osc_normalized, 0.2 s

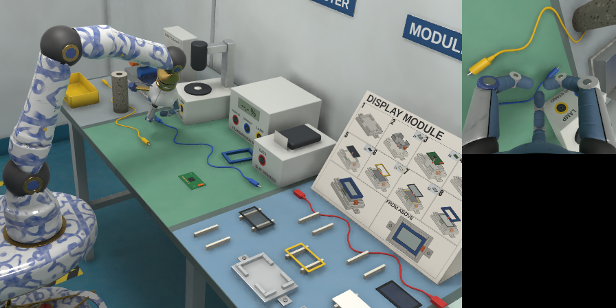R 490 173 54, 0 46 -89, 80 53 28, 18, tips 0 -19 131, 14 8 131, -14 8 131. Base. Camera -131 -1221 847, 47 72 -52, 86 -51 6

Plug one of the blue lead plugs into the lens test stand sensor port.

[0.073, 0.072, -0.025, 0.107, 0.048, -0.186, 0.67, 0.000, 0.000, 0.000, 0.000, 0.000, 0.000, 0.000, 0.000, 0.000, 0.000, 0.000, 0.000]
